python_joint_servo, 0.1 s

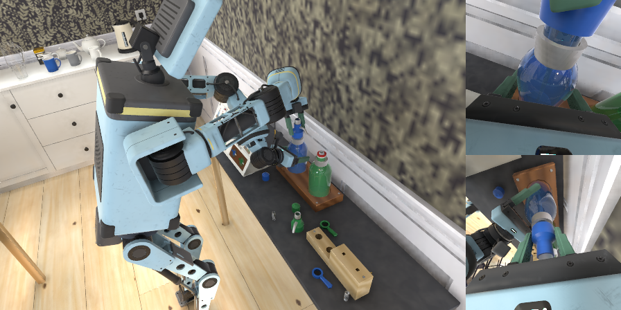R joints 117 -9 -111 47 96 -96 -36, 577 -20 222, 0 -36 -93, 100 0 0, 43. L joints 105 -12 -134 77 -152 82 -47, 584 -22 101, 90 18 -39, 19 -98 -1, 83. Torso joints 451. Base. Camera -18 -924 941, 26 75 -61, 91 -40 -11
right.servo_j([2.036, -0.164, -1.930, 0.812, 1.681, -1.670, -0.635])
right.gripper.move(0.043)
left.servo_j([1.835, -0.201, -2.342, 1.352, -2.649, 1.434, -0.819])
left.gripper.move(0.083)
torso.move(0.451)
base.move(0.000, 0.000, 0.000)

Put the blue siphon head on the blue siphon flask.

right.servo_j([2.031, -0.166, -1.931, 0.807, 1.677, -1.667, -0.636])
right.gripper.move(0.033)
left.servo_j([1.836, -0.201, -2.342, 1.351, -2.648, 1.432, -0.821])
left.gripper.move(0.073)
